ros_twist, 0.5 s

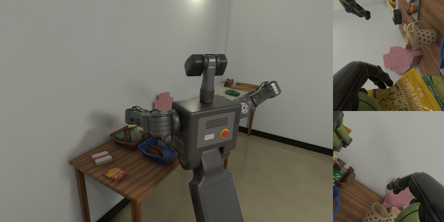R 466 -286 234, 51 24 -82, 74 35 57, 96, tips 15 -10 124, 24 103 125, 7 103 126, -10 41 66, -21 39 60. L 489 -60 243, 79 37 -48, -49 86 -15, 59, tips 15 -10 124, 24 -83 125, 7 -85 126, -10 -40 65, -21 -39 59. Base. Camera -737 580 830, 84 -42 -36, -44 -90 2

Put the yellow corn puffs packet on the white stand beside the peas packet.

right_twist: {linear: {x: 0.002, y: -0.005, z: -0.002}, angular: {x: 0.00, y: 0.00, z: 0.00}}
right_gripper: {position: 0.096}
right_thumb: {thumb_x: 0.000, thumb_y: 0.000, thumb_z: 0.000}
right_index: {index_x: 0.000, index_y: 0.000, index_z: 0.000}
right_middle: {middle_x: 0.000, middle_y: 0.000, middle_z: 0.000}
right_ring: {ring_x: 0.000, ring_y: 0.000, ring_z: 0.000}
right_little: {little_x: 0.000, little_y: 0.000, little_z: 0.000}
left_twist: {linear: {x: 0.001, y: -0.004, z: -0.001}, angular: {x: 0.00, y: 0.00, z: 0.00}}
left_gripper: {position: 0.057}
left_thumb: {thumb_x: 0.000, thumb_y: 0.000, thumb_z: 0.000}
left_index: {index_x: 0.000, index_y: 0.000, index_z: 0.000}
left_middle: {middle_x: 0.000, middle_y: 0.000, middle_z: 0.000}
left_ring: {ring_x: 0.000, ring_y: 0.000, ring_z: 0.000}
left_little: {little_x: 0.000, little_y: 0.000, little_z: 0.000}
cmd_vel: {linear: {x: -0.002, y: 0.002}, angular: {z: 0.002}}
